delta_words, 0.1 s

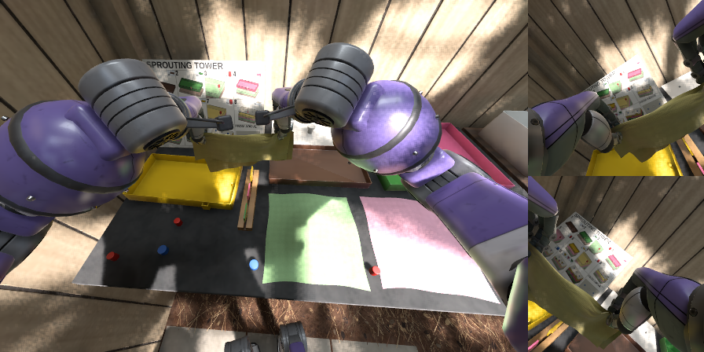R 37 260 355, -5 97 25, -18 -25 95, 2, tips 15 30 124, 21 45 124, 5 48 125, -12 47 122. L -142 259 319, -5 96 26, 18 26 -95, 2, tips 15 -43 121, 21 -58 124, 4 -61 124, -13 -57 122. Base. Camera 482, 0 78 63, 100 0 0

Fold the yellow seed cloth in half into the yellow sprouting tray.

R left 25 down 1 near 12 cw 2 close 2t501510498i499495498m500497499r500500500 L left 26 down 1 near 6 cw 1 close 2t500499500i500501500m500500500r500500500 B500500500
